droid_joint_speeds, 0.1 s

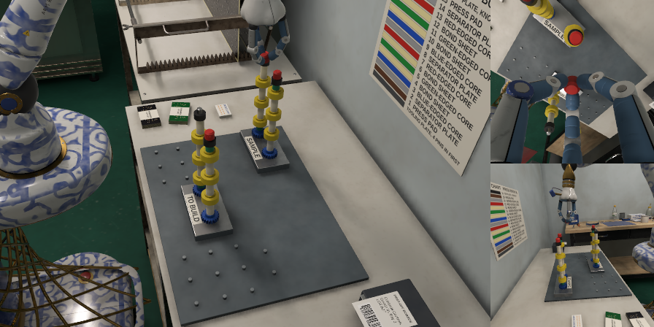R joints -9 26 -9 76 6 72 76, 592 38 360, 12 4 -99, 25 -97 0, 14, tips 0 -15 147, 12 8 146, -14 9 147. Torso joints 509. Base. Camera 313 -898 913, 19 72 -67, 97 -22 4

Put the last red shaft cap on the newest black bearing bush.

[0.00, -0.64, -0.20, 0.86, -0.04, -0.21, 0.49, 1.00, 0.000, 0.000, 0.000, 0.000, 0.000, 0.000, 0.000, 0.000, 0.000, 0.000, 0.000, 0.000, 0.00]
